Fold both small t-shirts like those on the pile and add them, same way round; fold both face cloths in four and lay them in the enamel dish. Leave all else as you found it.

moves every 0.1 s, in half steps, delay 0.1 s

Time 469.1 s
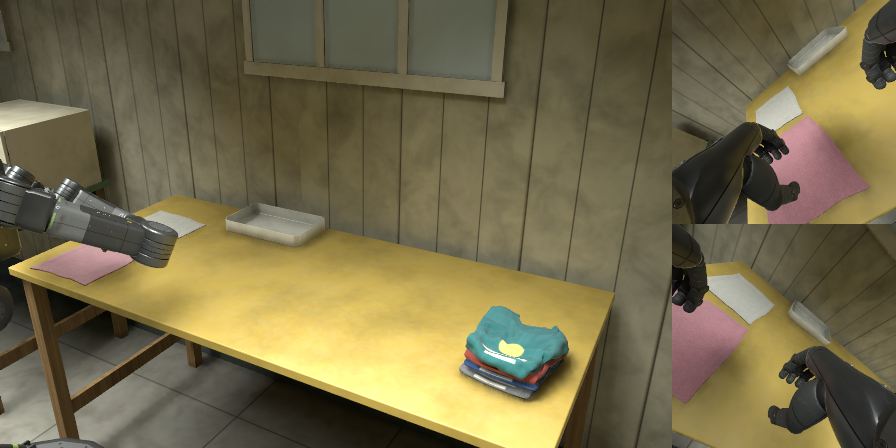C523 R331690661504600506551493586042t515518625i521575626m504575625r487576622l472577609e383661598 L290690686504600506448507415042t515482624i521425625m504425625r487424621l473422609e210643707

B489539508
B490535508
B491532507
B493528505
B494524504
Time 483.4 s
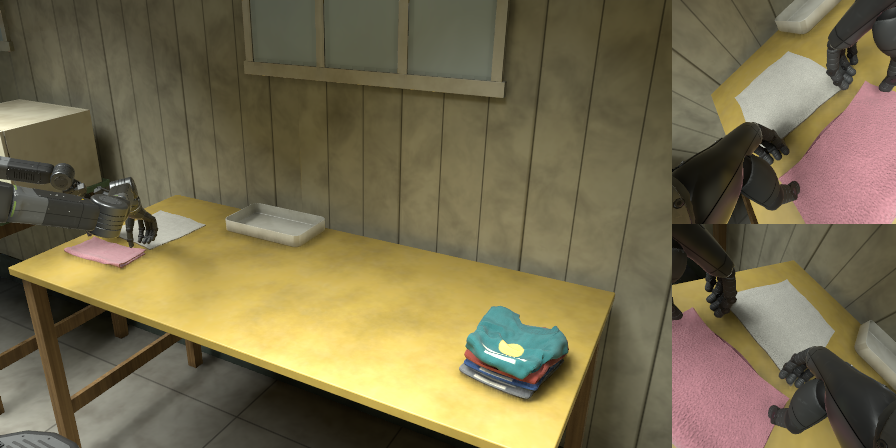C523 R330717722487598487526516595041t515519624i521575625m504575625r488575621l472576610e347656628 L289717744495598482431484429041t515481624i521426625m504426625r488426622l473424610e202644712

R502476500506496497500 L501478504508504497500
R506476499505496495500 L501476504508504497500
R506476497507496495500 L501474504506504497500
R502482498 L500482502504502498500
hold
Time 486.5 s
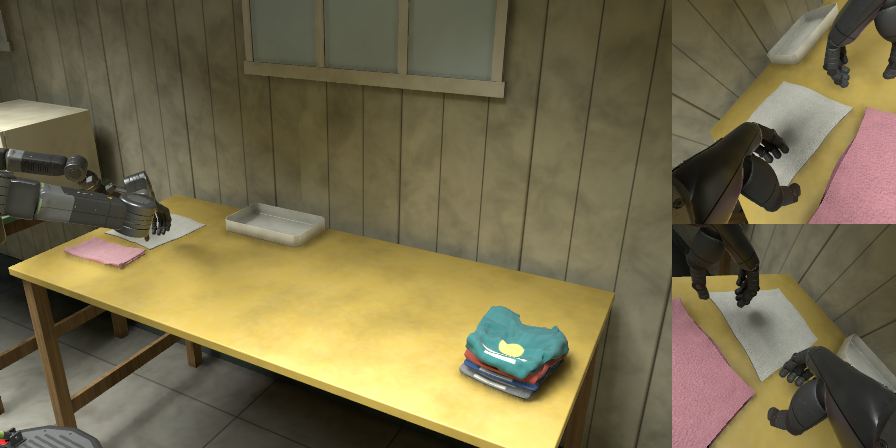C523 R342710720494599492513509599047t515516624i521578625m504578625r488578621l472580610e367655625 L302711751499600491417494445046t515484624i521423625m504423625r488423622l473421610e208643721

R469494478500482498500 L476496499501520496500
R467496478500482498500 L476496501501520496500
R465496478502482498500 L476496501501520496500
R463496477501480496500 L474496501501522496500
R461496479501480496500 L476498499501524496500
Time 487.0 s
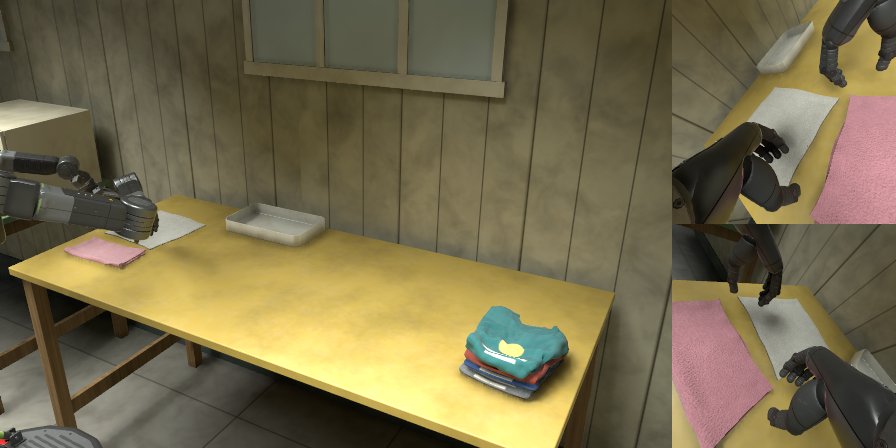C523 R333710715497600492498508600047t515516624i521578625m504578625r488578621l472580610e368656622 L296710752501600492408498461046t515484624i521423625m504423625r488423622l473421610e201644720

R459496481502480498500 L478498499501524496500
R458496483502478498500 L479496497499522496500
R458496483502478498500e499494506 L481496494499522496500
R458498485500478498500 L483498492499524496500
R458498489500478498500 L485498490501524496500
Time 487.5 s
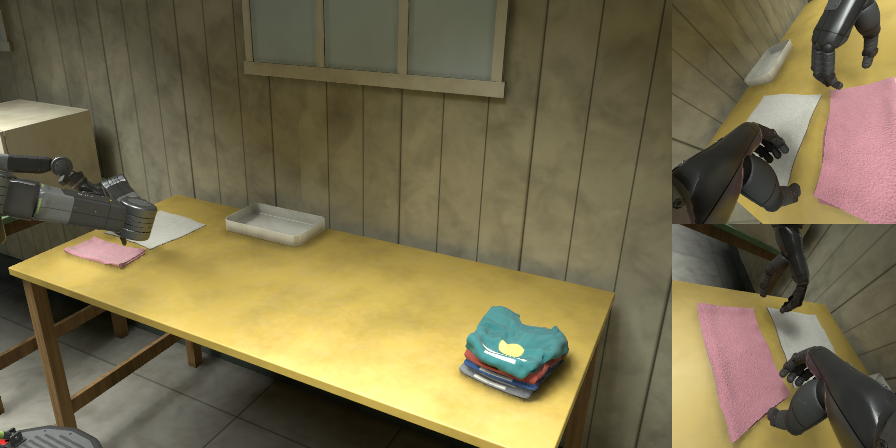C523 R323709711502600493479507598047t515516624i521578625m504578625r488578621l472580610e368655623 L291710752503600492402501481046t515484624i521423625m504423625r488423622l473421610e197646719

R457498491502476498500 L489498489501524496500
R453498494501474496500 L490498487499524496500
R449498498501474496500 L490500487499524496500
R446498501502474498500 L490502485499524496500
R442500501502472498500 L490502483499524496500e502504500
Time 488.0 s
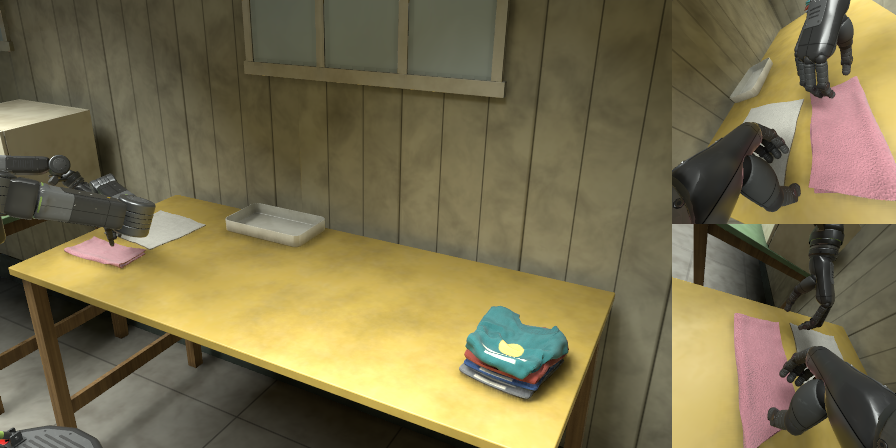C523 R311709710506600495459507591047t515516624i521578625m504578625r488578621l472580610e365656628 L288711749505600491400505502046t515484624i521423625m504423625r488423622l473421610e196649718

R440502504502472498500 L492500483499526496500
R439504508502472498500 L490502483500524498500
R439504510504472498500 L490504483500524498500
R441504510504474498500 L492506483500522498500
R443504509502476498500 L492506483500522498500
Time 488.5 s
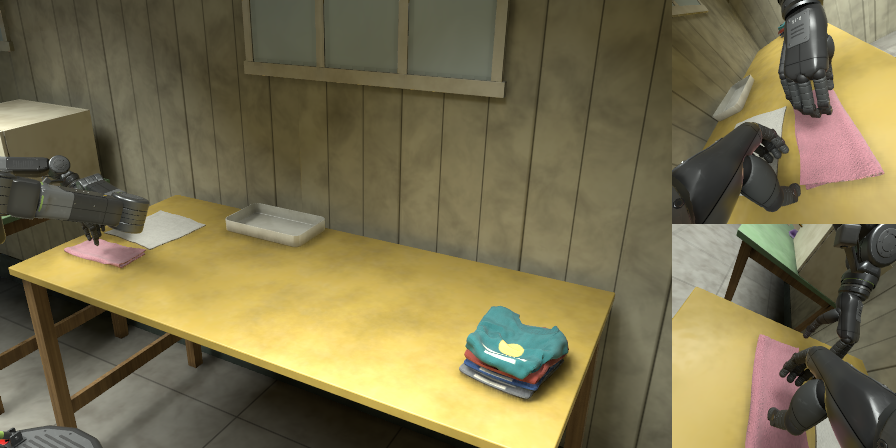C523 R296711712509600499438507578047t515516624i521578625m504578625r488578621l472580610e357657636 L285712745506599490403508523046t515484624i521423625m504423625r488423622l473421610e197651718

R445504511502476498500 L494506485498518498500
R449504513502478500500e468496532 L494506487498516498500
R457506512502482500500 L495506489500514498500
R463506511502484500500 L495506491500512498500
R469506510502486500500 L497506490500508498500
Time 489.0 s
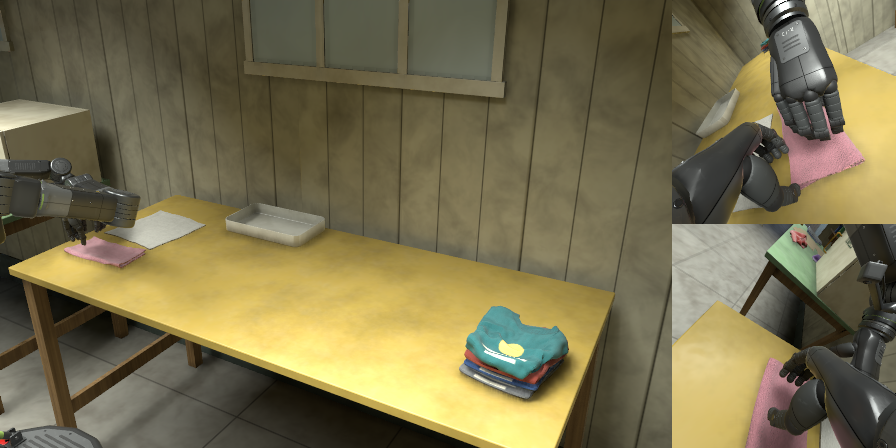C523 R283713716511599502424507565047t515516624i521578625m504578625r488578621l472580610e349656644 L284714742506599488408510538046t515484624i521423625m504423625r488423622l473421610e198653717

R473506510502488500500 L499506492500508500500
R479508511500490500500 L499506494500506500500
R481510508500492500500 L499508496500504500500
R483512508500494500500 L499510494500504500500
R485514506500494500500 L501510494500504500500
